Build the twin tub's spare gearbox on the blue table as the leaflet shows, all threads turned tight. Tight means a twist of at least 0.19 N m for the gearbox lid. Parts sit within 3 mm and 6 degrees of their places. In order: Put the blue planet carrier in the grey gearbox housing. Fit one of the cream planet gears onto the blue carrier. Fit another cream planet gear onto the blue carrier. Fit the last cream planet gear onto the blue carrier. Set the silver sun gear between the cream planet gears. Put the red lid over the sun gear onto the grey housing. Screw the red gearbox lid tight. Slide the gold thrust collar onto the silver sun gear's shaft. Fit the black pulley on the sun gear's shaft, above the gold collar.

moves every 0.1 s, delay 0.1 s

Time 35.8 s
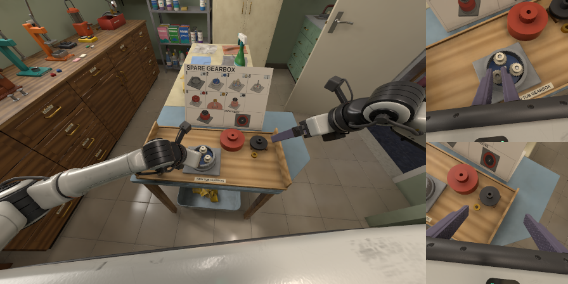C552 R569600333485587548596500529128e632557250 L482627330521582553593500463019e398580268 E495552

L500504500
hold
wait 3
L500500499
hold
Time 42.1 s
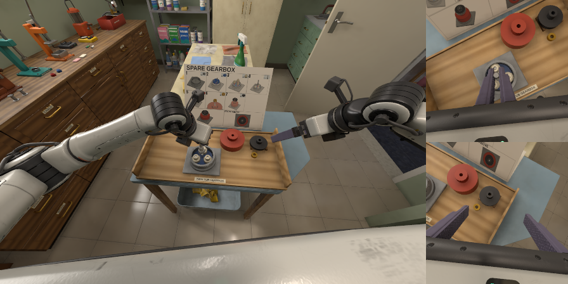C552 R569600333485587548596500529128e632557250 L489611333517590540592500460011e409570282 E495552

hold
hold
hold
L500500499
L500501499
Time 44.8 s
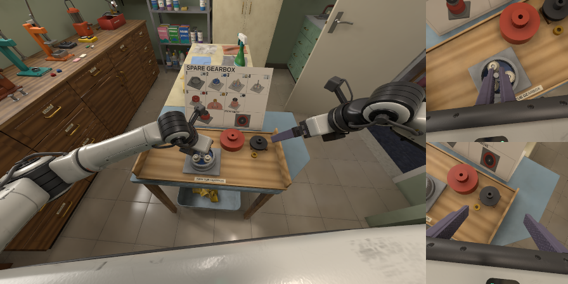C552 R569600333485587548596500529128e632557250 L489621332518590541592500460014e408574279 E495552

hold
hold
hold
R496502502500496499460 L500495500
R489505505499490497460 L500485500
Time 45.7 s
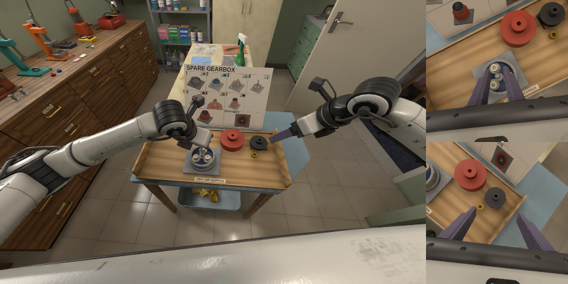C552 R562604337482590540586495551088e624566261 L488610332517589541592500461030e406569281 E495552

R479508510497482494500 L458489493501495499500
R480509509497483494500 L452494491501495499500
R481509509497483494500 L451495491501495500500
R481509510497482494500 L451495492501495500500
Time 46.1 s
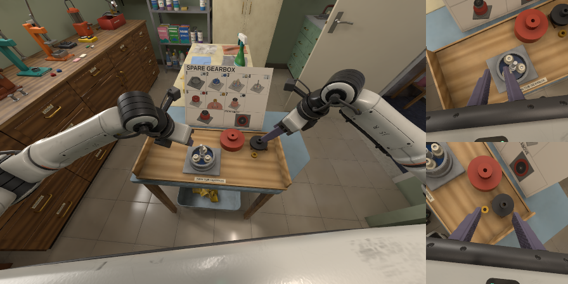C552 R554607341480593532571491570072e618569269 L472605329516589543594500467030e394567274 E495552

R481509510497482494500 L450496492501495500500
R481509510497483494500 L450496491501494500500
R481508510497483494500 L450496491500494500500
R481508510497482494500 L451496491500495500500
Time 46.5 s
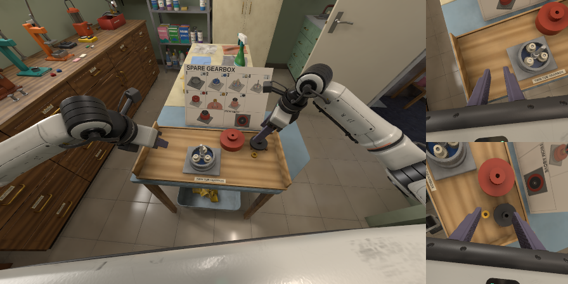C552 R545612346482596520545490589072e605571283 L447603325512588546597500476030e375561254 E495552

R481509510497482494500 L451495491501495500500
R482509510498483494500 L450495491501495500500
R482508509498483494500 L452495492501495500500
R482508510497482494500 L457496493501495500500
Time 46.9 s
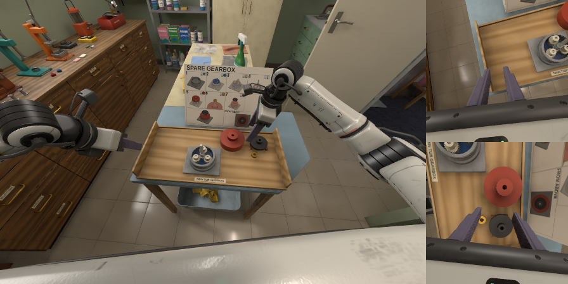C552 R536615350487599511518491598072e594569292 L425601321508587548599500483030e365550235 E495552

R482509511497482494500 L466497494501496500500
R482509511497483495500 L476498496
R482508510497483495500 L486499498500499500500
R483508510498482494500
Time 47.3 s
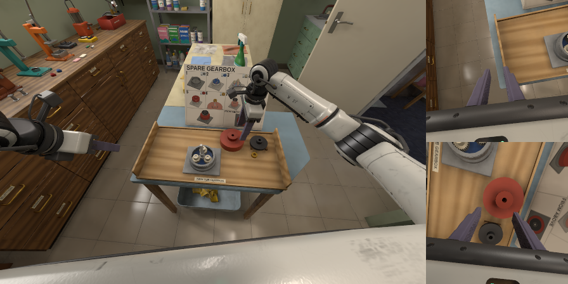C552 R528619355494600503491496600072e581565299 L412600319506587550599500488030e362543225 E495552

R486510509498485495500
R491512505499492497500
R496511502500497499500
hold
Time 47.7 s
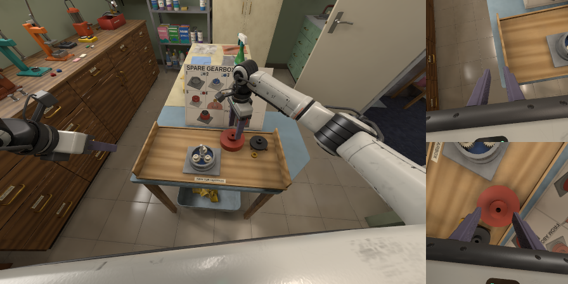C552 R523623357500600500473500596072e573563302 L412600319506587550599500488030e363543225 E495552

hold
hold
R500509501
R499519502
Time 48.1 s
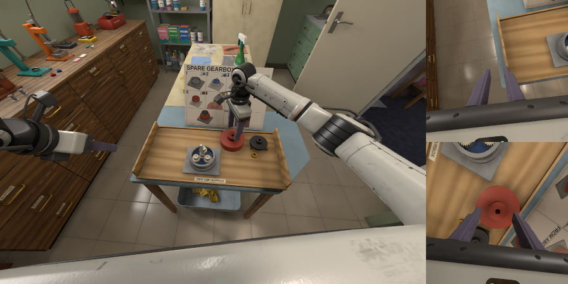C552 R523625358500600500473500596072e572564301 L412600319506587550599500488030e362543225 E495552

R499521502
R500516501501501500500
R501509500
hold
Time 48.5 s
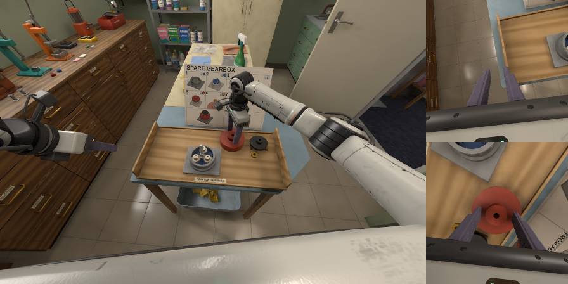C552 R523633358500600500473500596072e572567300 L412600319506587550599500488030e362543225 E495552

R500500500
R499500500500500500460
R500500500500500500460
R500500500500500500460
hold
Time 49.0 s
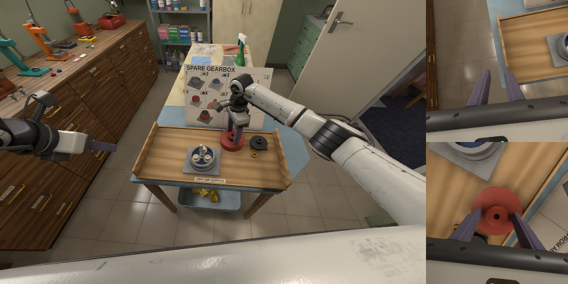C552 R523633358500600501473499596054e572567300 L412600319506587550599500488030e362543225 E495552

R500500500500500500460
R500500500500500500490
R500498500500499500490
R498490499500497500490
R496480497500493500500e500496502
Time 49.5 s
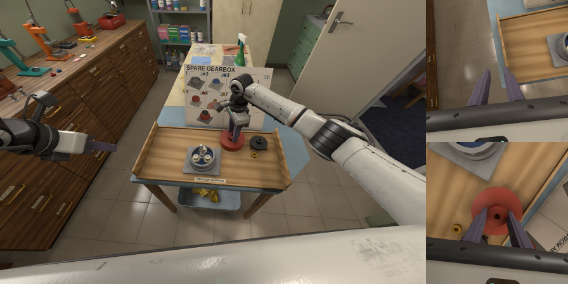C553 R523632358500600500471500596045e572566300 L412600319506587550599500488030e362543225 E495552

R494475495500488500500
R492474493500483500500
R491473493500481500500
R491474493500481500500
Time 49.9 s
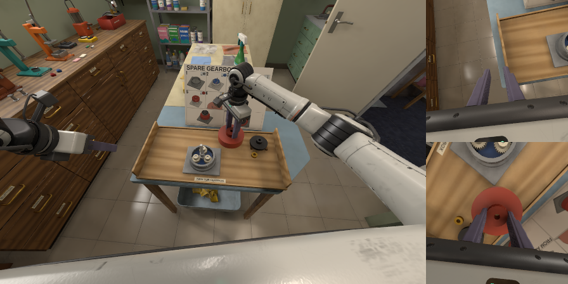C552 R519621355500600501450499587045e572563302 L412600319506587550599500488030e362543225 E495552

R490475492500481500500
R490475492500481500500
R490475492499481500500
R490476492499481500500e498483505
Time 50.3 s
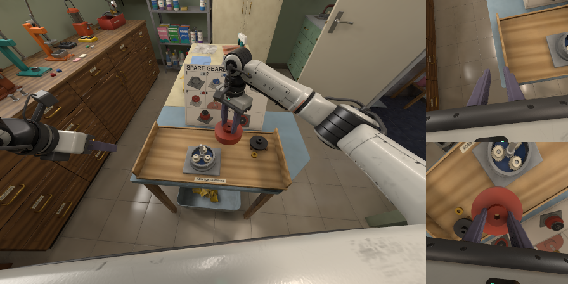C552 R515610352500600500427500568045e571558304 L412600319506587550599500488030e362543225 E495552

R489479491500481500500e500480505
R487481490500481500500e500480504
R486484489500482500500e497483504
R484487488500482500500e494489503
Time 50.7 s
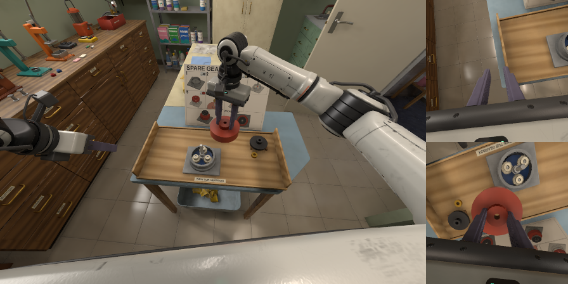C552 R510602348500600500410500544045e571549306 L412600319506587550599500488030e362543225 E495552

R483489486500481500500e494487503 L500499500
R482491485500481500500e493486503
R481495484500481500500
R480498484499481500500
